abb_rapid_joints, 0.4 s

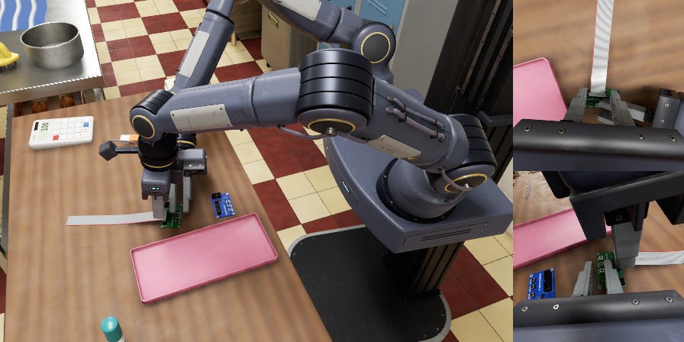R joints 4 61 17 87 47 31 61, 554 69 836, 14 84 -53, 98 -18 -2, 17. L joints -4 53 19 74 139 -60 27, 591 80 865, 12 -2 -99, -18 -98 0, 35. Torso joints 465. Camera 531 689 1526, -16 -70 -70, -98 21 1
T_ROB_R: MoveAbsJ [4.3,60.7,17.0,87.0,47.2,30.7,61.4], vmax, fine, tool0;
T_ROB_R: g_MoveTo 16.6;
T_ROB_L: MoveAbsJ [-4.1,53.4,19.0,73.6,138.6,-60.3,26.9], vmax, fine, tool0;
T_ROB_L: g_MoveTo 35.3;
Set_torso [465.4];

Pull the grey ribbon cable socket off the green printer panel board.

T_ROB_R: MoveAbsJ [4.8,62.1,16.9,86.7,47.1,30.3,60.6], vmax, fine, tool0;
T_ROB_R: g_MoveTo 16.7;
T_ROB_L: MoveAbsJ [-4.1,55.4,19.2,70.6,139.6,-63.7,25.5], vmax, fine, tool0;
Set_torso [464.5];
